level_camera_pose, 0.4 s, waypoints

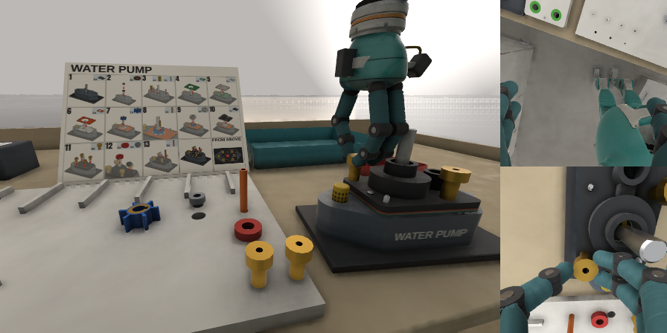R 156 78 300, 1 100 0, 22 -1 -97, 19, tips 0 -19 145, 12 18 146, -12 18 146. L -355 -210 -18, 0 100 0, 88 0 48, 126, tips 0 75 145, 12 -74 147, -12 -74 147. Base. Head -29 18. Camera 188, 0 31 95, 100 0 0
R539519325501600500522499403019t500500500i500500500m500500500 L411447246500600500588500548126t500500500i500500500m500500500 B500500500 E500500

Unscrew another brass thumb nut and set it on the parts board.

R539519325500600500443500418020i500501500 E501499
